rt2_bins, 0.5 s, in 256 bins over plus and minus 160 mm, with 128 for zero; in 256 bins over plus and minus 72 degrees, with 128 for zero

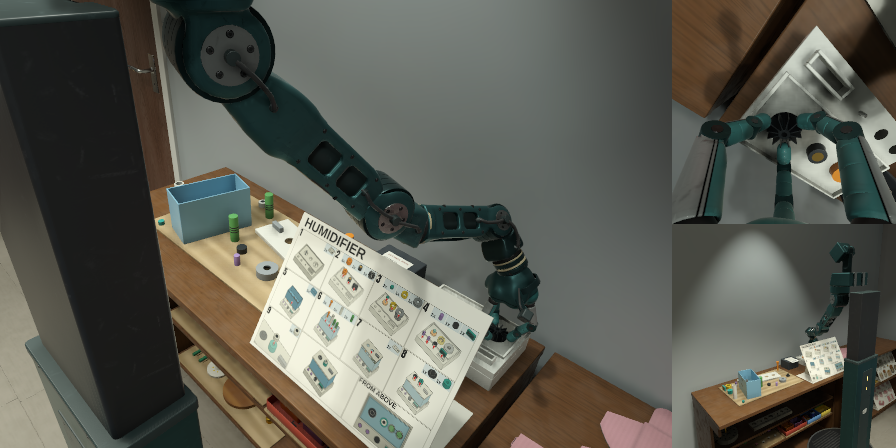R 541 -247 65, 0 0 -100, -17 99 0, 38, tips 0 -27 152, 22 13 152, -25 14 152. Base. Camera -245 -473 752, 64 56 -52, 68 -73 5

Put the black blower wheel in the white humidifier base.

0 128 129 129 128 128 128 163 128 123 128 135 132 127 122 131 127 128 128 128
